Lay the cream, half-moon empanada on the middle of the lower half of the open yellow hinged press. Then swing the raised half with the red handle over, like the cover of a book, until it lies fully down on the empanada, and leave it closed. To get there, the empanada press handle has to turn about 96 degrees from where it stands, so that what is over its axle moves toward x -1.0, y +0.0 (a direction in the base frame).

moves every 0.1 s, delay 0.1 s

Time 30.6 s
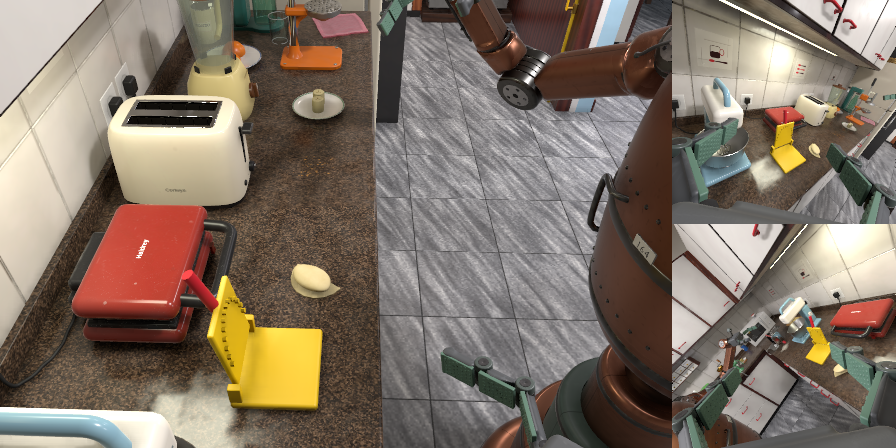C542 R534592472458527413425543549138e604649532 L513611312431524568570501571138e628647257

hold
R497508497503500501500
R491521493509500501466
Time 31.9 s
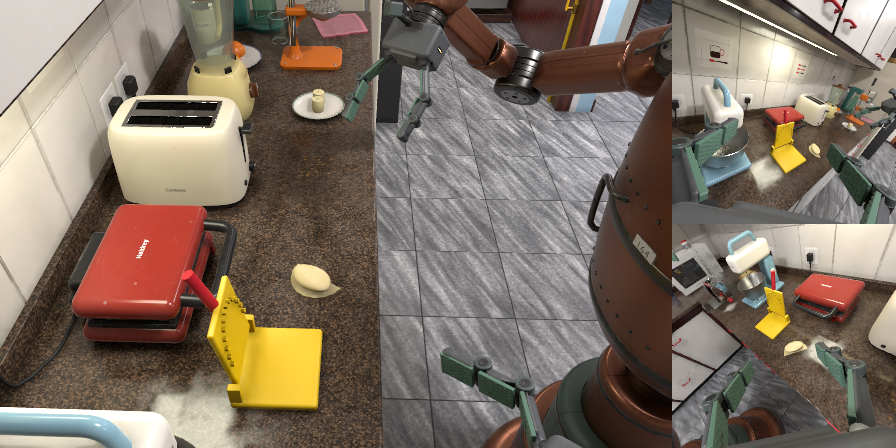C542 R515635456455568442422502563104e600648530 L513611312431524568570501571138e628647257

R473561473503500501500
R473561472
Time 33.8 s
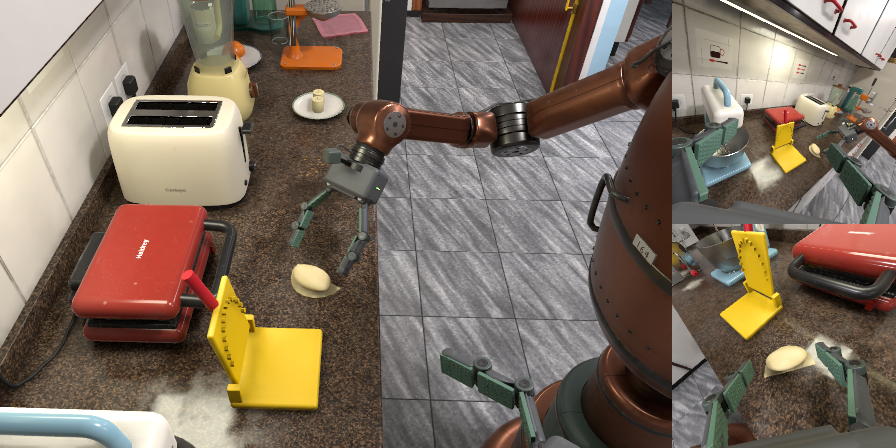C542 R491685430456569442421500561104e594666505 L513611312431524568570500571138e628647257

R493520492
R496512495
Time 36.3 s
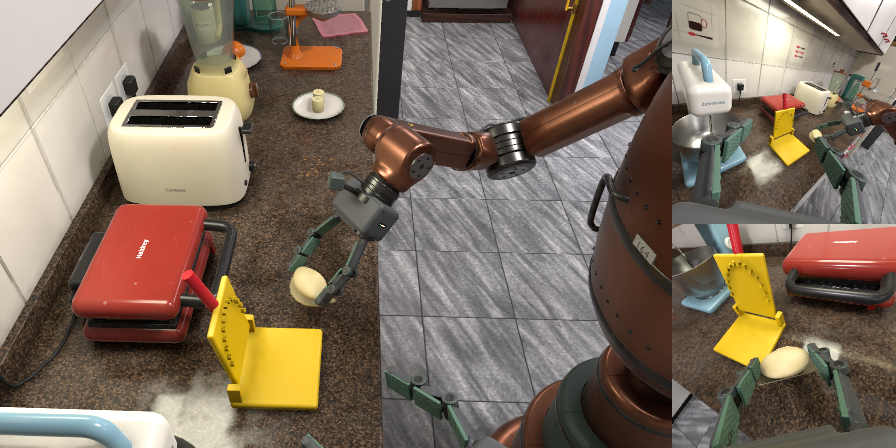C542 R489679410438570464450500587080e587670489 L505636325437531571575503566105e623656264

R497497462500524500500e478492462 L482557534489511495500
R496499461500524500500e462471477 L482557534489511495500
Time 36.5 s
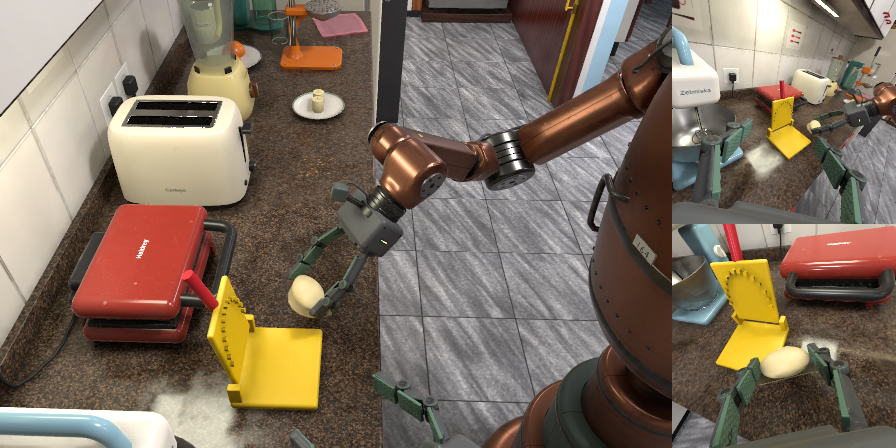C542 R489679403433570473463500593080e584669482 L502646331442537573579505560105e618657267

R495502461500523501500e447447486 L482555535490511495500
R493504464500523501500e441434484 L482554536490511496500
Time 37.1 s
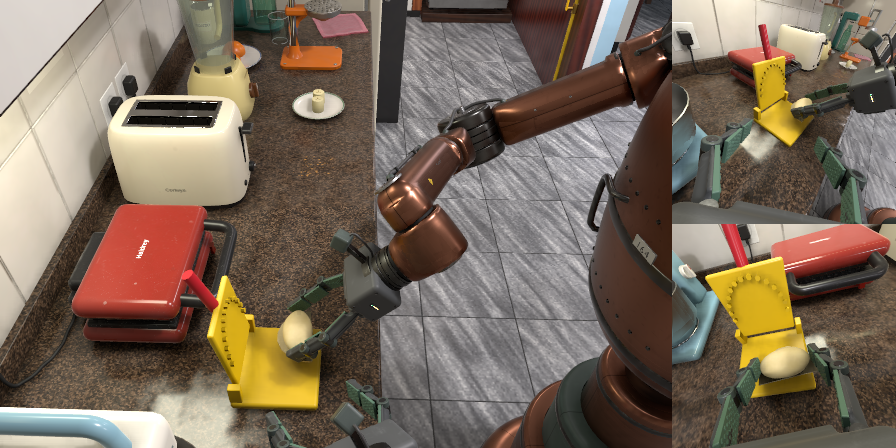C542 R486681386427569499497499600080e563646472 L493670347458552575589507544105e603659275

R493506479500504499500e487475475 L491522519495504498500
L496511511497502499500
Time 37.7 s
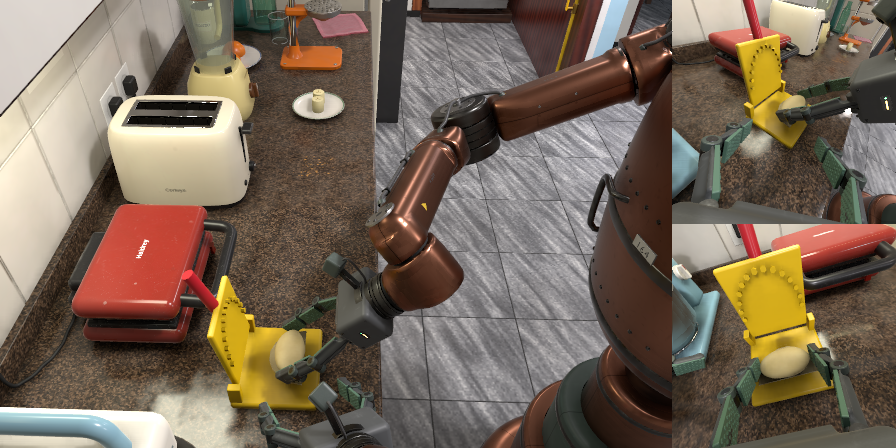C542 R483683379428569503503499600080e557636461 L490678353464557573592508539105e596658280

hold
hold
L501499500
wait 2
R498504500e499498500
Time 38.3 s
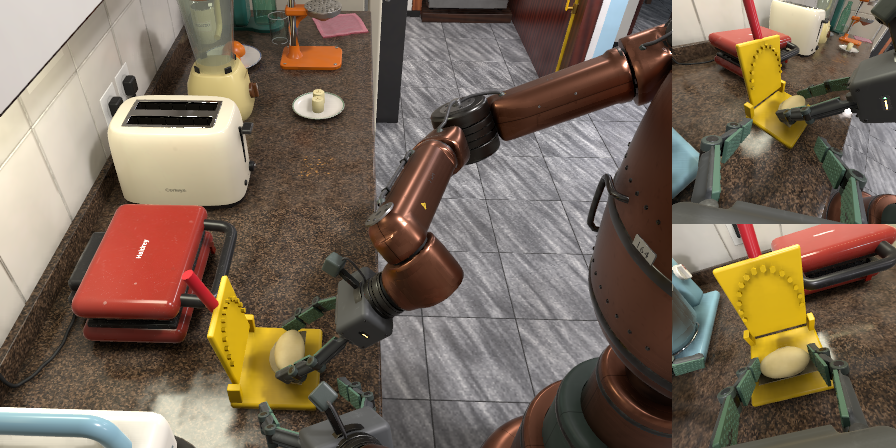C542 R483683379428569503503499600080e557636461 L490678353464557573592508539105e596658280

R495508500e499496499 L500499500
R494512500e498495499
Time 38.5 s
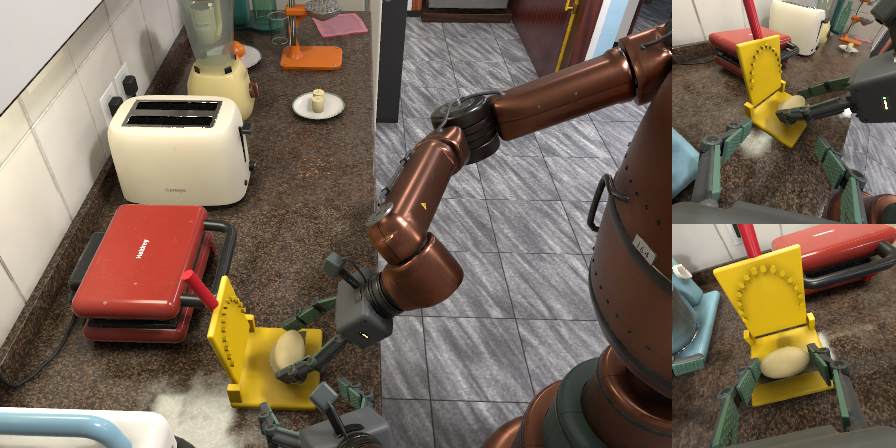C542 R483684379428569503503499600080e557636461 L491677353464557573592508539105e596658280

R495511500e498494499
R497510500e497493500
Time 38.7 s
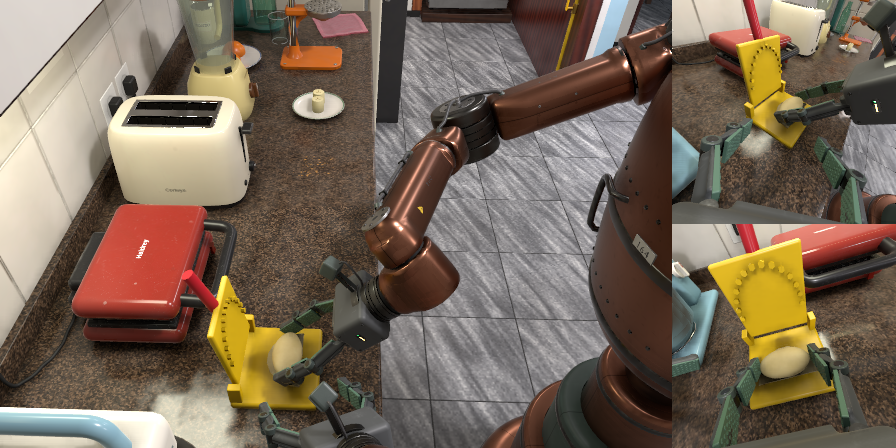C542 R482685379428569503503499600080e557635461 L490677353464557573592508539105e596658280

R498507500499500500516e497493500
R499505500e498495501
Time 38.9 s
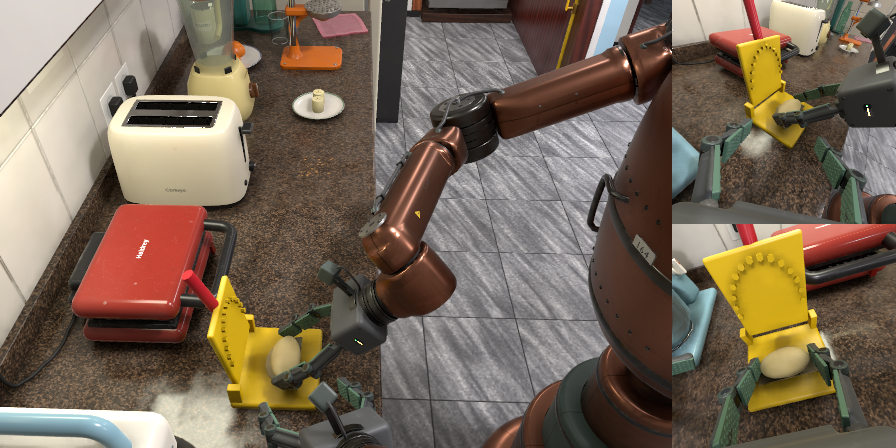C542 R481687379428569503503499600080e556634461 L490677353464557573592508539105e596658280

hold
hold
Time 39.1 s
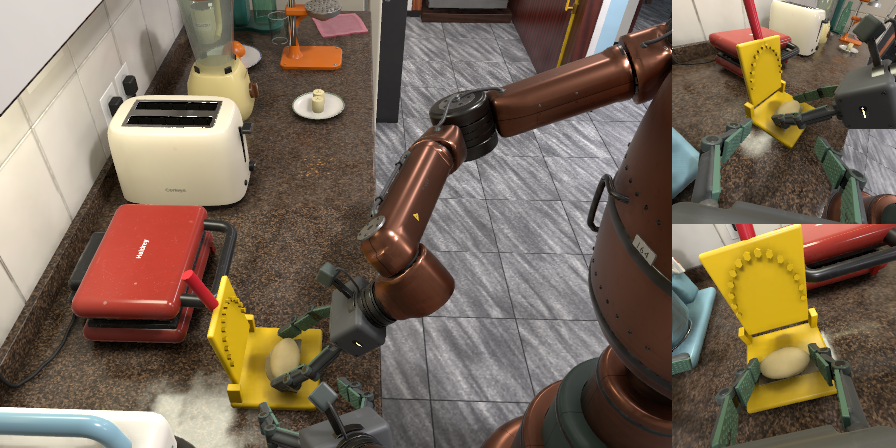C542 R481688379428569502503500600090e556633461 L490677353464557573592508539105e596658280

hold
hold
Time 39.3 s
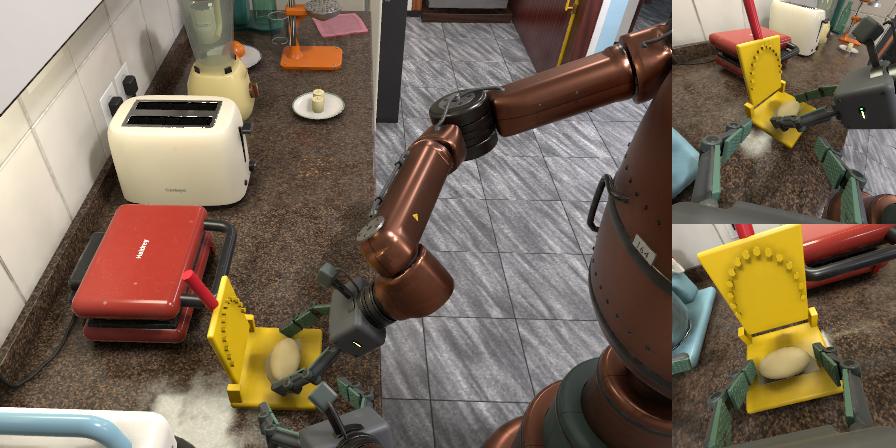C542 R481689379428569502503500600097e556633461 L490677353464557573592508539105e596658280

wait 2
R501497500
R503487500500500499500e494483501
R503473500500500497500e488464502
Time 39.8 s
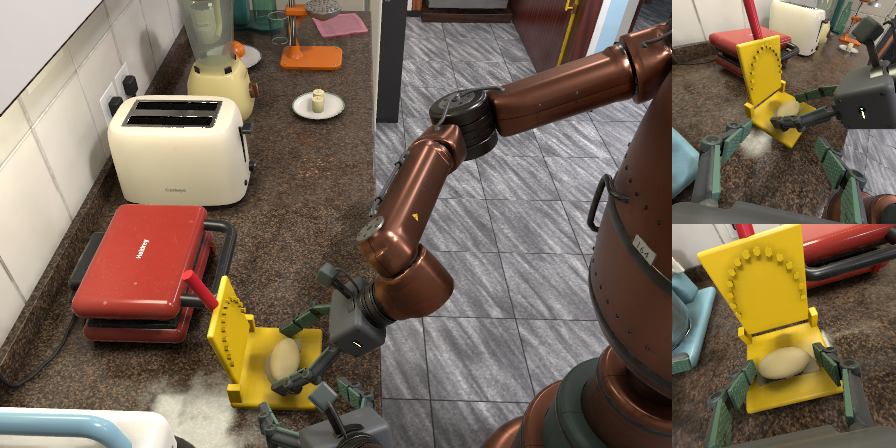C542 R481688379428569502503500600097e555632461 L490677353464557573592508539105e596658280

R501457501500500495500e485450502
R498446502500500493460
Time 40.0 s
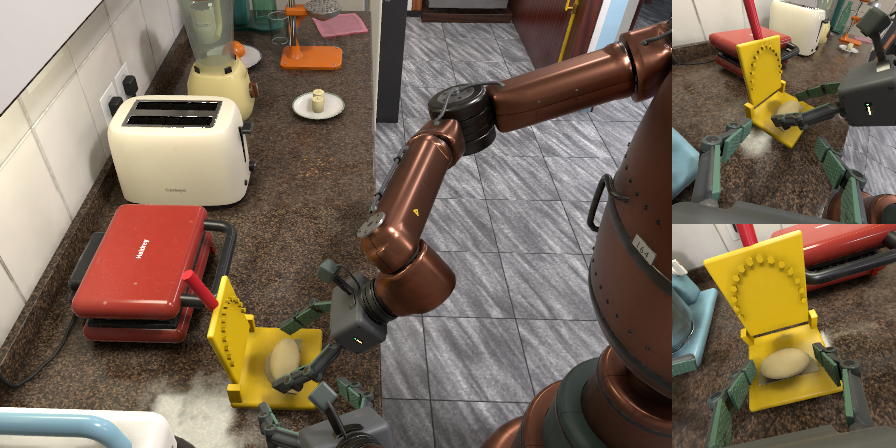C542 R482685379429570502503500600097e554629461 L490677353464557573592508539105e596658280

R491439502500500492460
R484436501500500491460 L500501502
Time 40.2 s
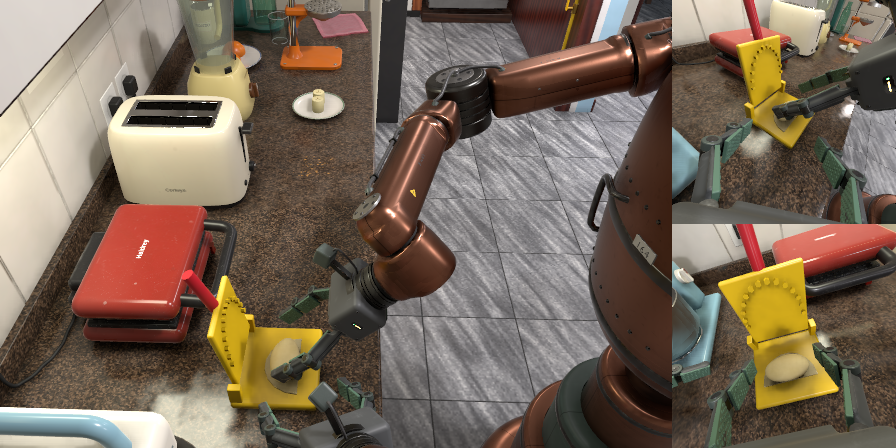C542 R481674379432573502503500600096e551617462 L490677353464557573592508539105e596658280

R474438502500500491460 L497507511
R466442501499500491460 L492514521
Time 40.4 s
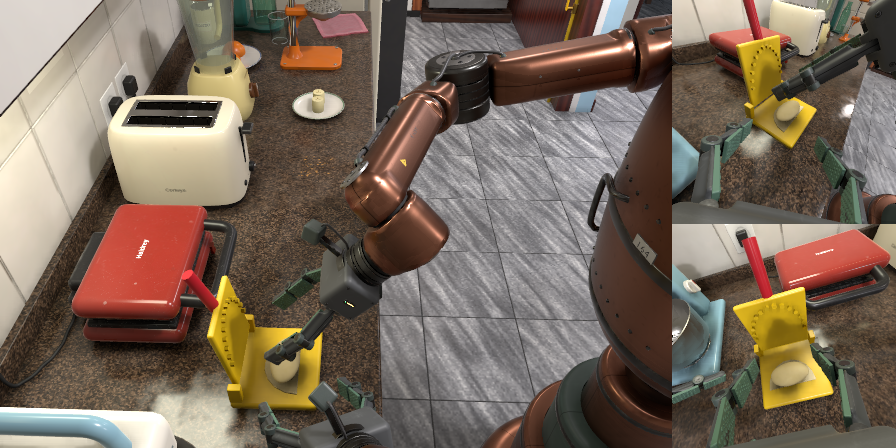C542 R478664380436576502503500600082e550610460 L490678354464557573592508539105e595658281

R458454502499500491463 L489520530
R452466502499500492500 L487524531
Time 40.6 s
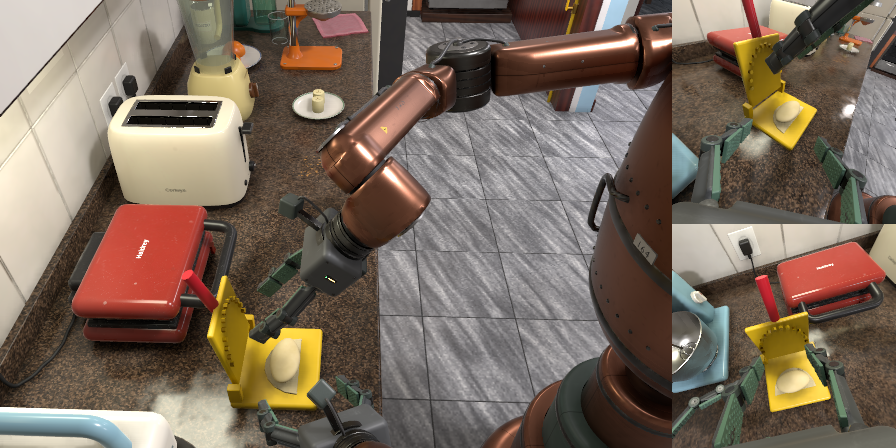C542 R472654380440580502503500600064e549604456 L489680357464557574592508539105e593660284

R453483502499500494500 L488523527
R460496501499500496500 L490519520
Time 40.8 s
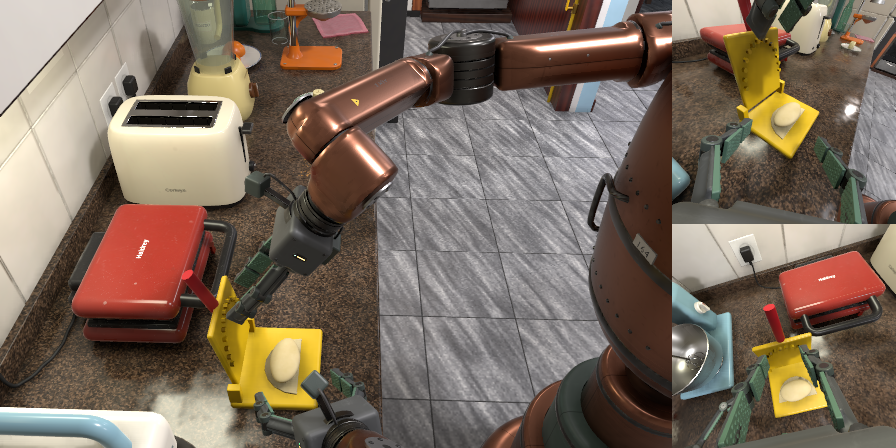C542 R464649380444583502503500600046e550600449 L487684363464557574592507539105e591661287

R474503501500500498500 L494512512
hold
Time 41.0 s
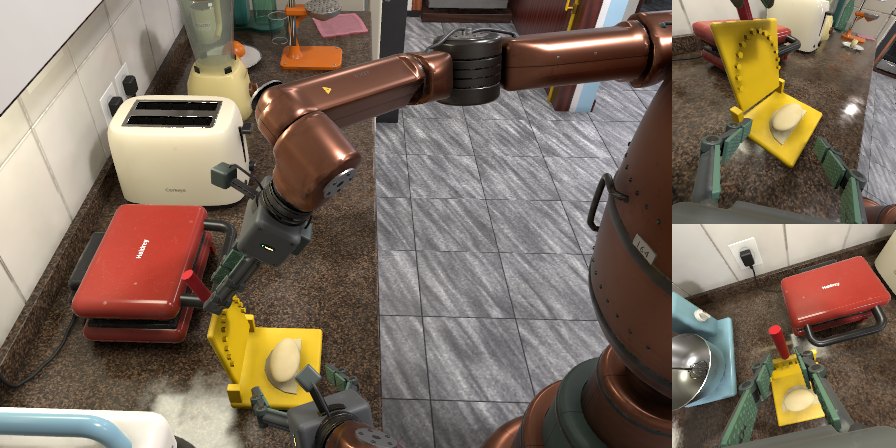C542 R458648380447585501503501600040e550598444 L485687366464557574592508539105e590662290

hold
hold
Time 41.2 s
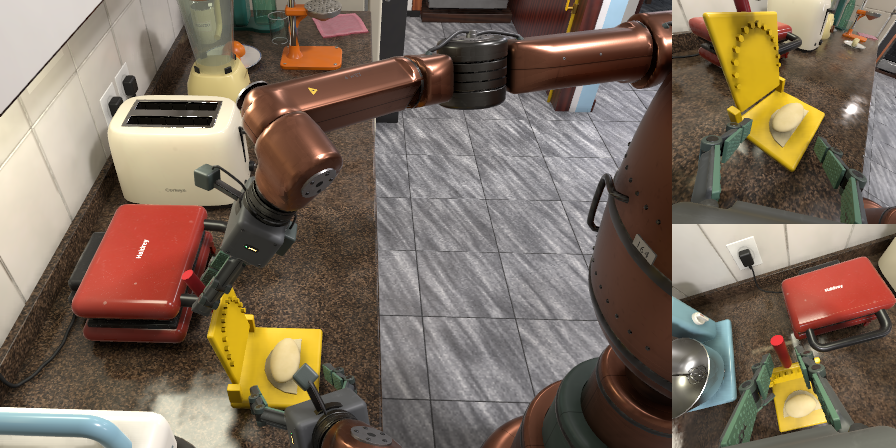C542 R456649380448585501503500600040e551598442 L485688367464557574592508539105e590662290

hold
hold
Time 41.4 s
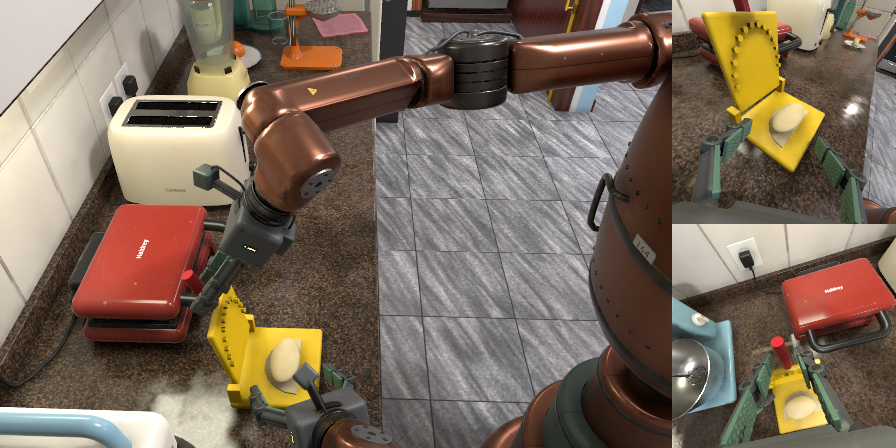C542 R456649380447585501503500600040e551598442 L485688367464557574592508539105e590662290

R496508501500500500482 L499505502500499500500
R494515501 L498510503
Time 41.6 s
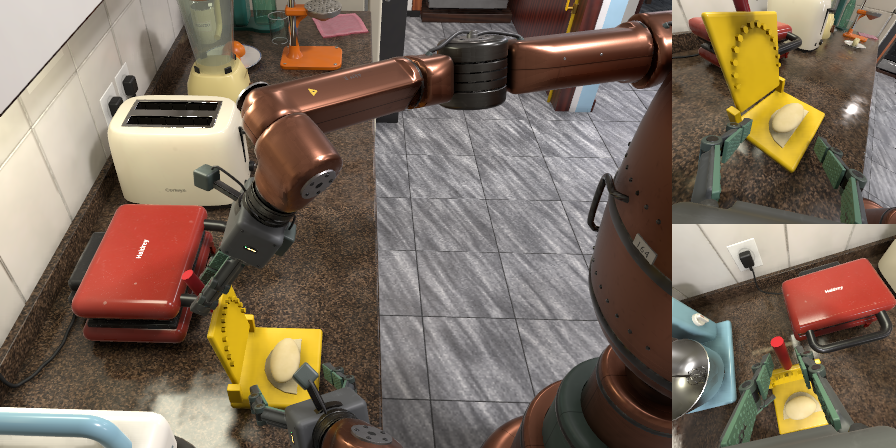C542 R455649380447585501503500600040e551598442 L485688367464557573592508539105e590662290

R493520501 L498514504
R496518500 L497513503e501508509
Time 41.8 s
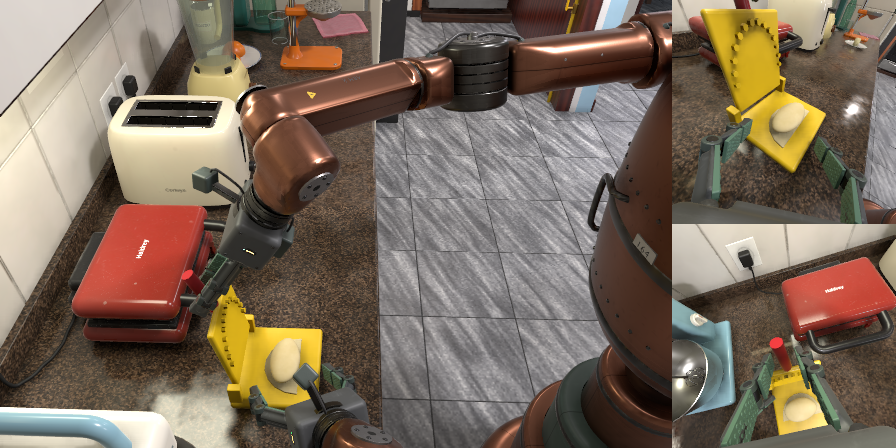C542 R454652380447585501503500600031e551600441 L484690367463557573591508540105e590663291

R503513500500500501500 L498511503e500507508
R511508499500500502500 L500511504
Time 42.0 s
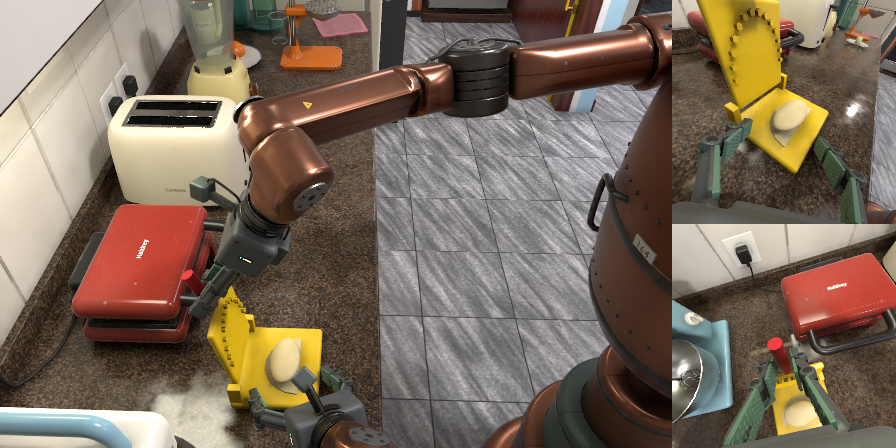C542 R453655381447585502503500600022e551600440 L484692367463557573591508540105e590664292

R518505500500500504500 L501511504
R527505499500500504500
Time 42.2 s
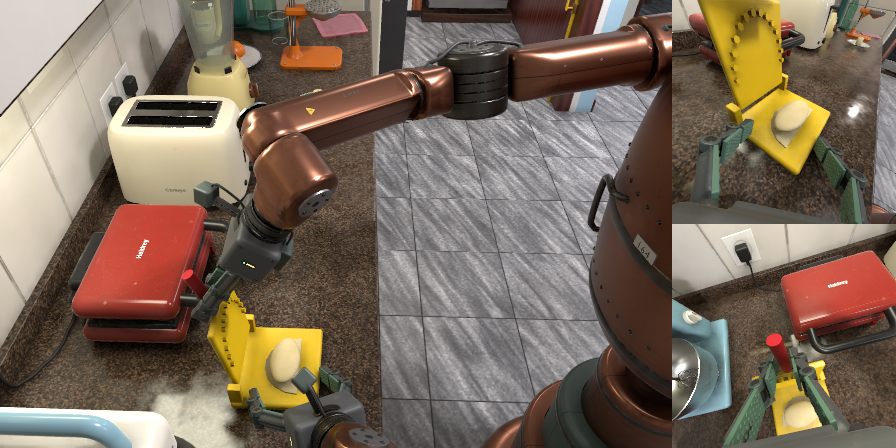C542 R455656381445584502503500600022e550602444 L483692368462556573591509540106e590665293

R536506497500499504500
R543507495500499504500
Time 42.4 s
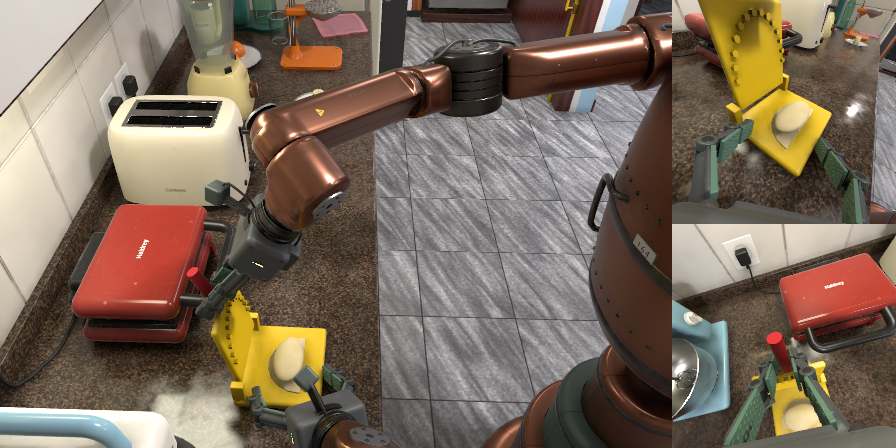C542 R458655382441581502504500600022e550604450 L485692369464556574592509538110e591665292

R547511493500498503500
R550516493500498503500
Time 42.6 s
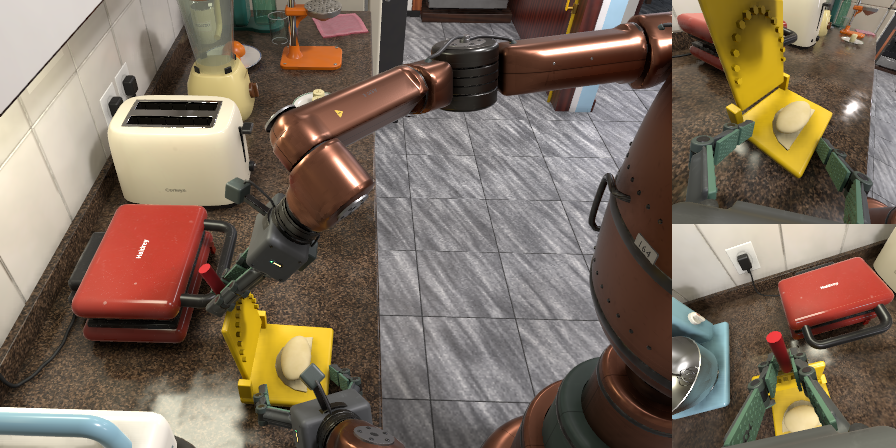C542 R462654382437578503505501600022e549605455 L486692369464557574592511537112e591665292

R551520493500498502500e501517523
R550523494500498502500
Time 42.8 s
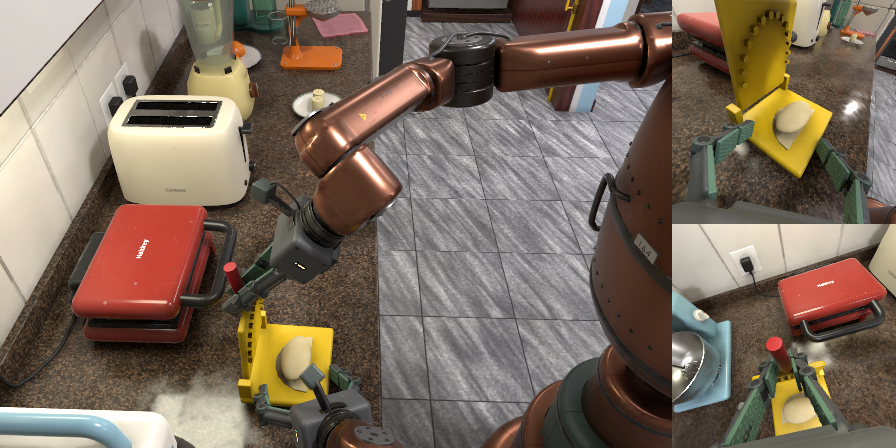C542 R469655381434575502504501600022e549606460 L486692369465557574592509537111e591665293

R547527494501498502500
R543531495501498502500
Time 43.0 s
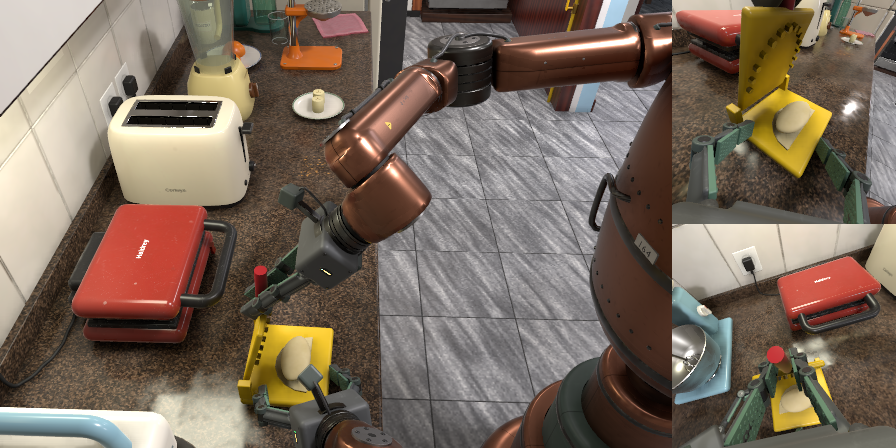C542 R474656381432573502504501600022e549608461 L486692369465557574593508537111e590665293

R538534495501498501500
R533538496
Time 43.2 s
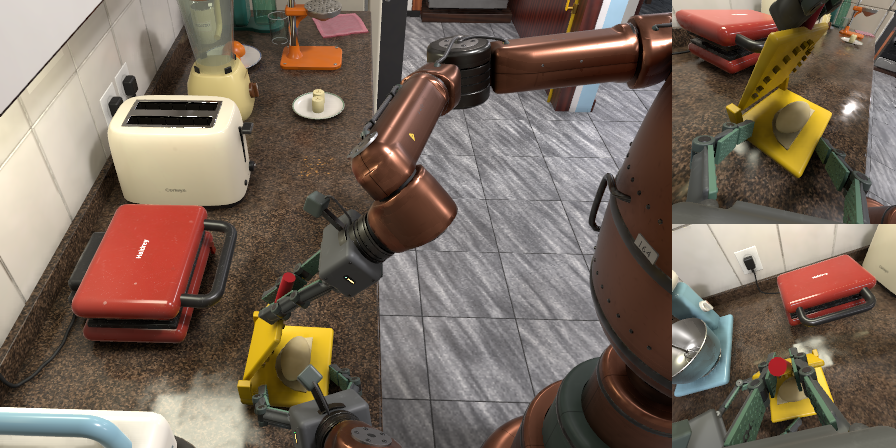C542 R481659381428570502504501600022e550611464 L486692369465557575593508537110e590665293

R527540496
R523542497
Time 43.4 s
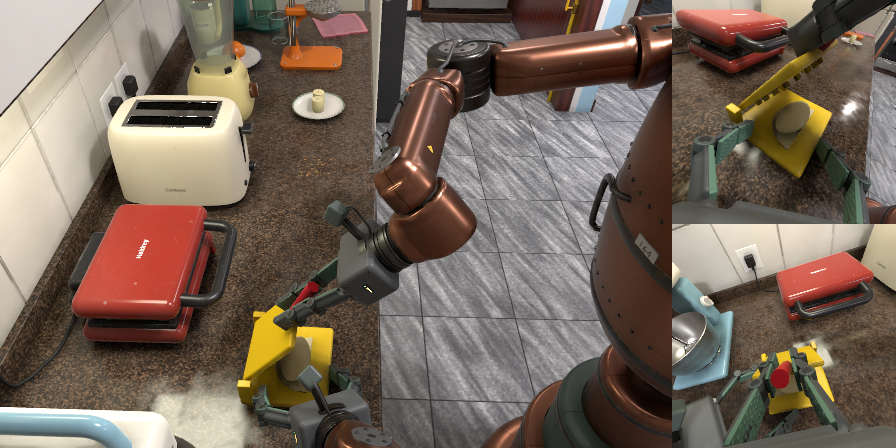C542 R486662380427568502504501600022e550613465 L486692369465557575593508537110e590665293

R518544497501499496500
R515546498
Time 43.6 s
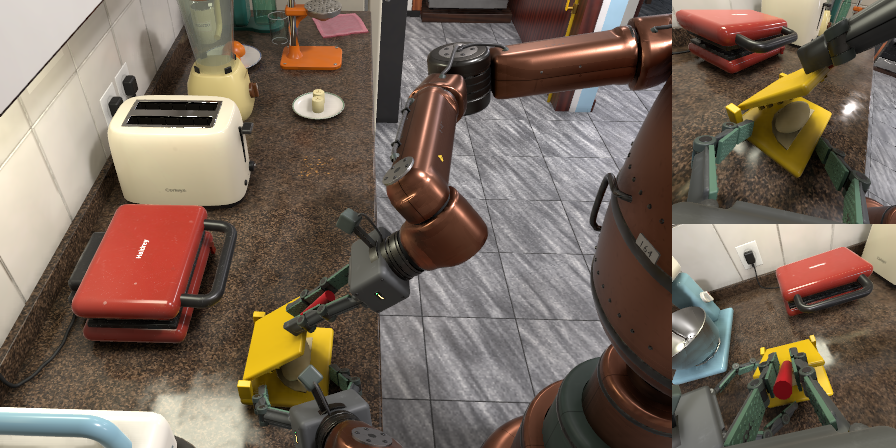C542 R489665380426567501503502600022e551615465 L486692369465557575593508537109e590665293

R510545498
R506542499
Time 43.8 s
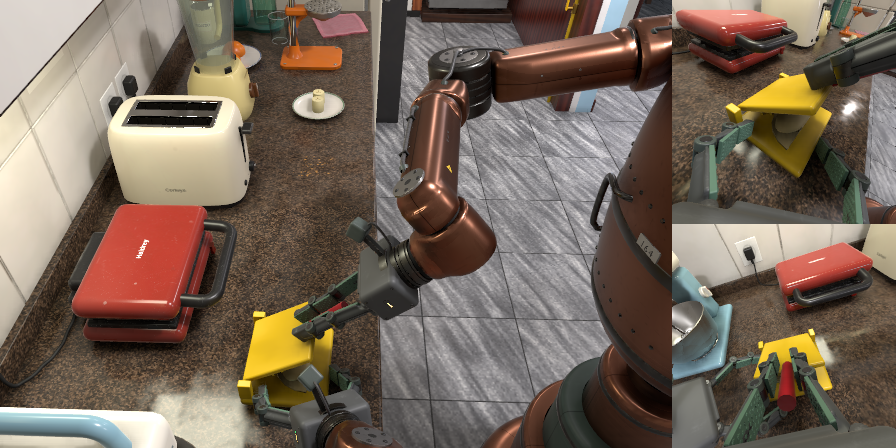C542 R491669380426567502503501600022e551617464 L486692369465557575592508537109e590665293

R502536500
hold
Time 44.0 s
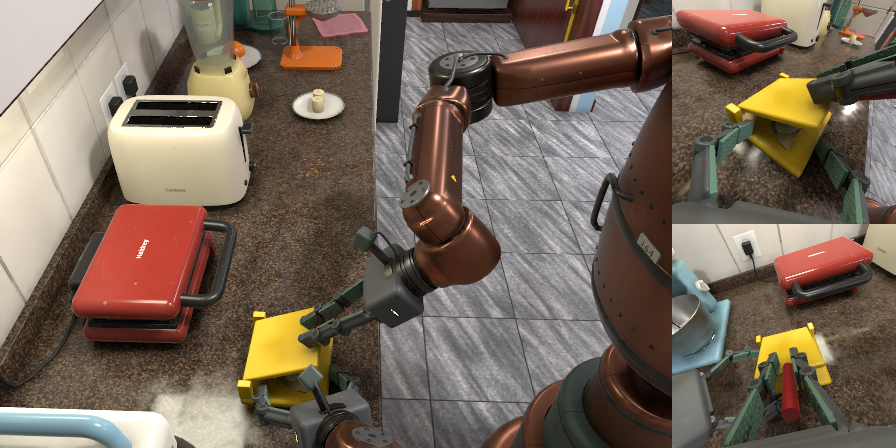C542 R493672379426567502503501600022e551619464 L486692369465557574592508537109e590665293

R498525500500499495497
R501522501500499495496
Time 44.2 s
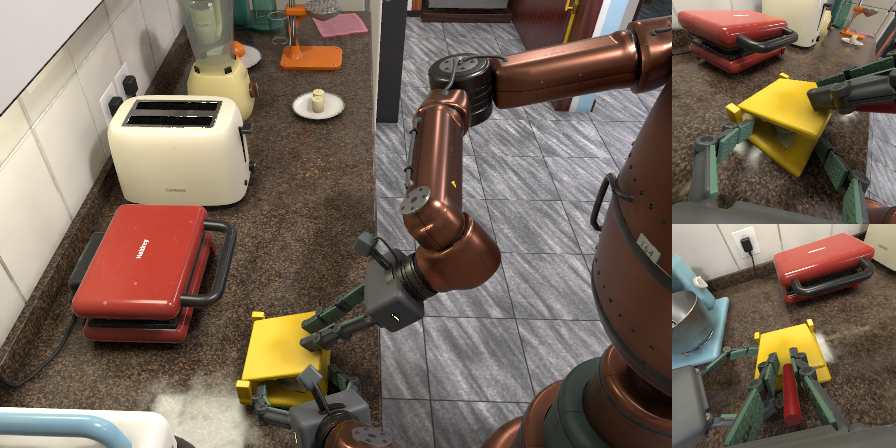C542 R492674379426567502503500600022e551619464 L485692369464556574592509538107e590665293

R504519501500500495509
hold
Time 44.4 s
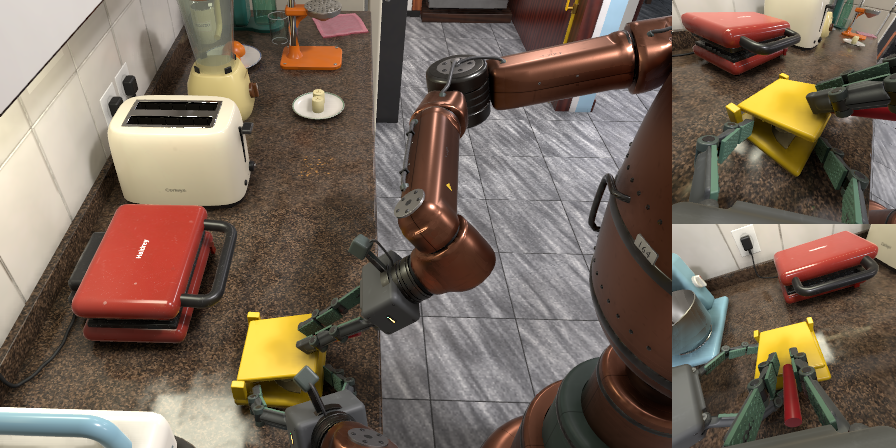C542 R491674379426567501502501600020e551619465 L484692368464556574592509538107e590665293

hold
hold
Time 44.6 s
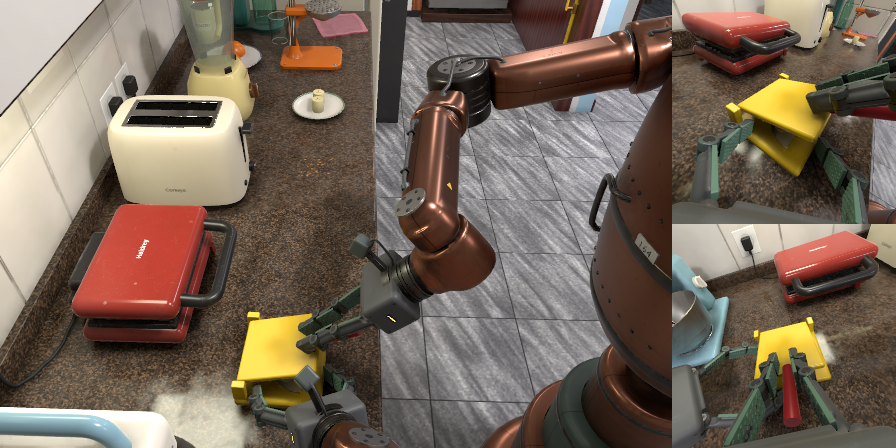C542 R491674379426567501503501600021e551619464 L484692368464556574592509538107e590665293

hold
L498504500500499499504
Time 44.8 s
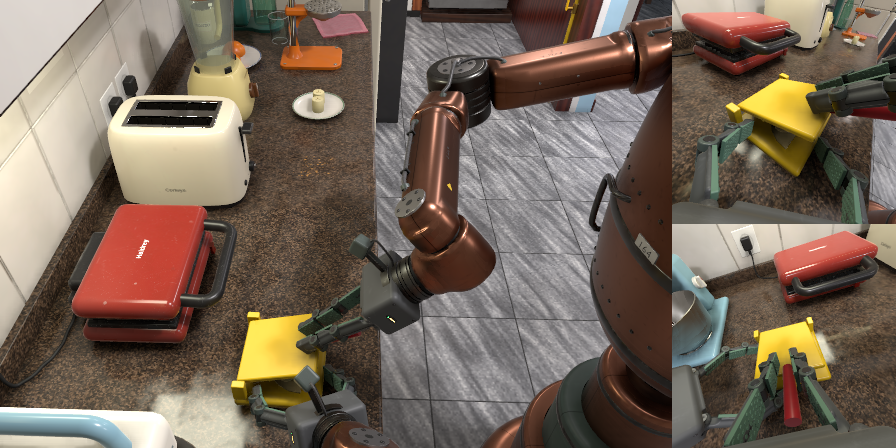C542 R491674379426567502503501600021e551619464 L484692368464556574592509538107e590665293

L501499498
L506496487500500500500
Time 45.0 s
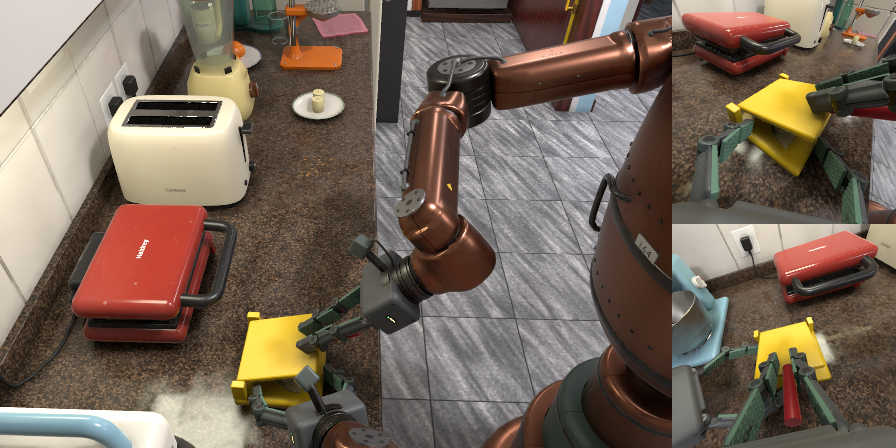C542 R491674379426567502503501600021e551619464 L484692368464556574592509538107e590665293

L513491474500500500460
L516482466500500500460
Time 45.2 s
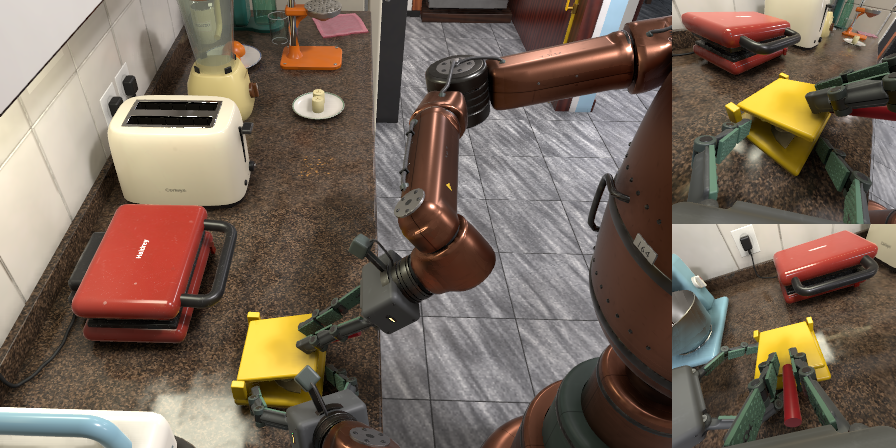C542 R491674379426568502503501600021e551619464 L485691367464557574592509538112e592665290

L514473466501500499460
L500468476501500498460
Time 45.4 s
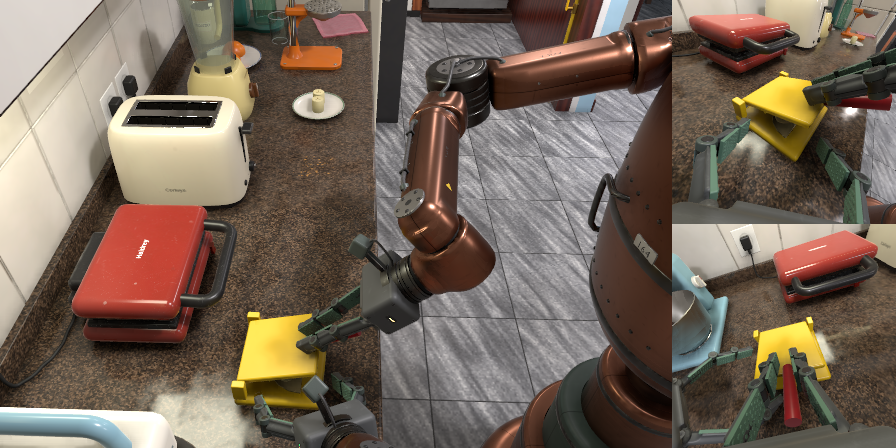C542 R491674379426568502503501600021e551619464 L488688361463556574592509539105e595663285

L485467489501501497460
L472469501501501496460
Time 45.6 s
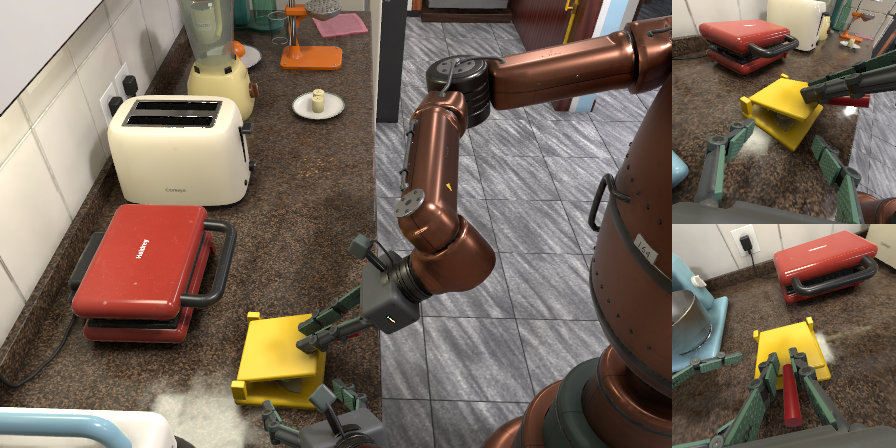C542 R491674379426568502503501600021e551619464 L489683357464556574592508539088e593660284

R503517501 L466473509501501496460
R502509500500500498500 L462477518502500497460
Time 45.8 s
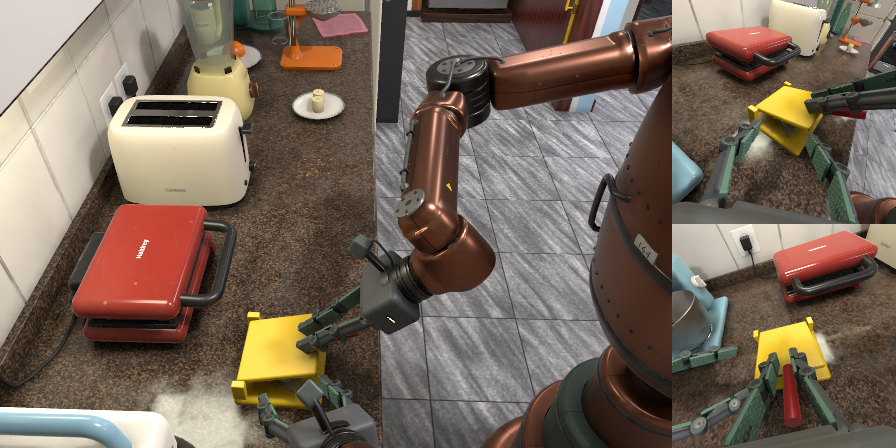C542 R491674379426567502504501600021e551619464 L486679357467557575593505537076e588657285

R505498499500499499500 L460481526502499497460
R509481499500500499500 L471496532501500496460
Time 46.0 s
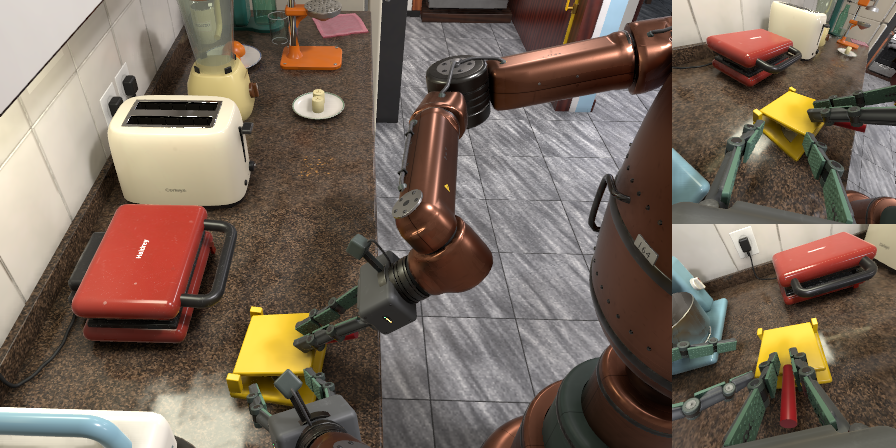C542 R490674379426567502504501600021e551619464 L480674358468557576593504537061e584654287

R513465500500501498490 L480503530501500497465
R524457499500502497478 L490510521
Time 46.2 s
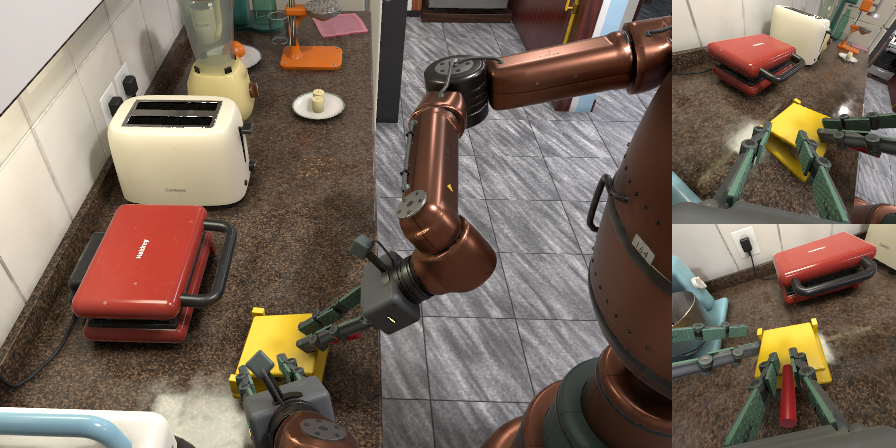C542 R492674379426567502504501600022e551619464 L474673364469557576593501536039e578652292

R534465499500502496500e496474497 L496517511
R536483498e497478495 L499519504
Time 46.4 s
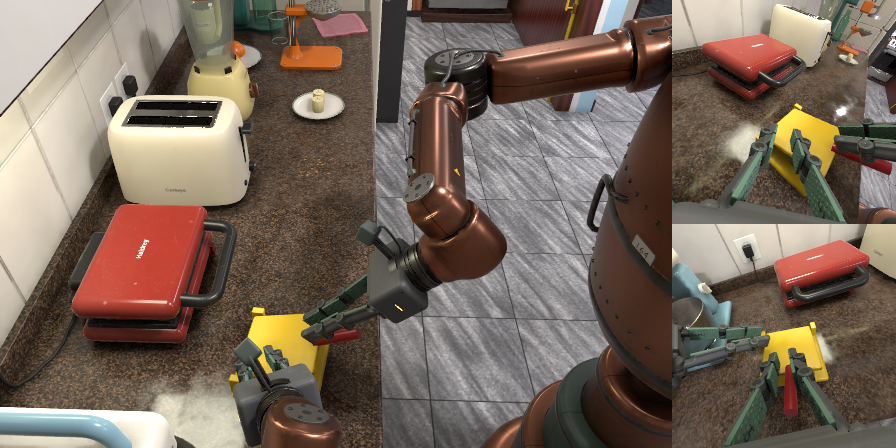C542 R495666379427568503504501600015e551615465 L472674368471557577593500536021e575651296

R532499498501502498500e498486494 L500519500
R523514499e500500494 L501516500
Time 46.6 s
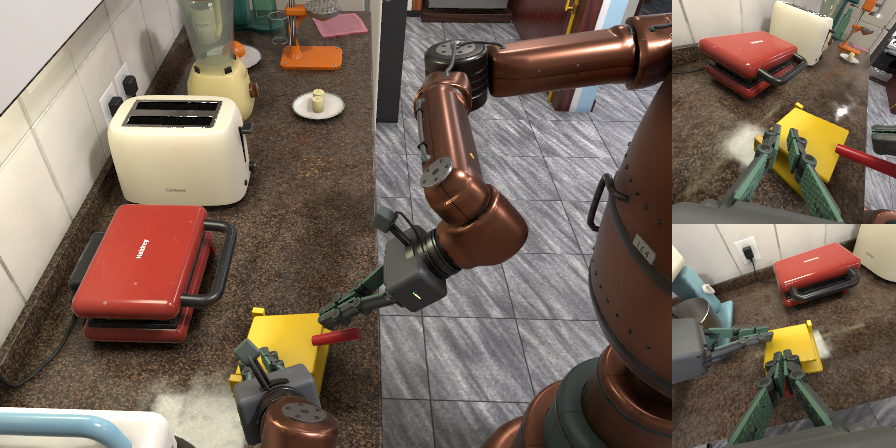C542 R502661379428569503505501600000e550610464 L472678369470557577593500536014e575653298

R515521499e501508495 L501516500
R509525500 L502518500
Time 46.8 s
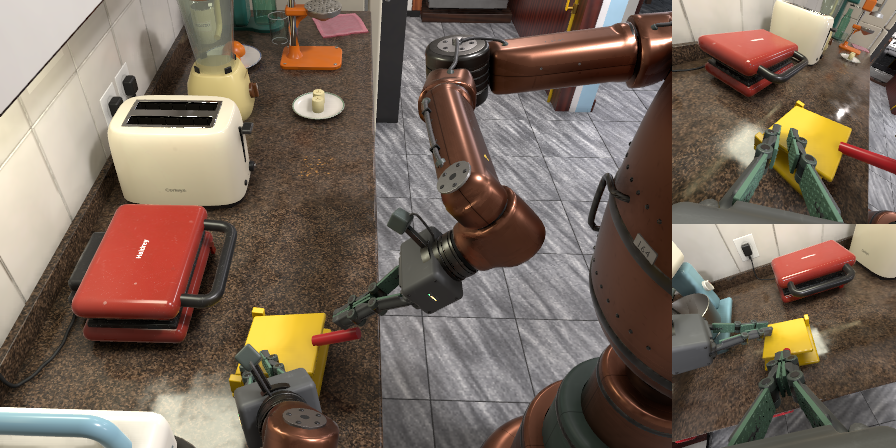C542 R506663378428570504506500600000e550610463 L472679369470556577593500536014e575653298

R506526500500500499500 L502521500498500499500
R507534500 L502523500
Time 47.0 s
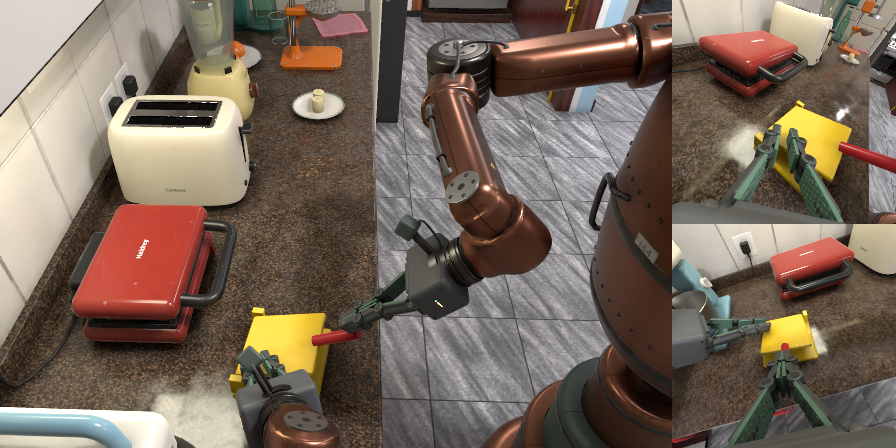C542 R507666378428569504507501600000e550612462 L472679369470555578593500536013e576654298

R505534500 L501522500
R504535500
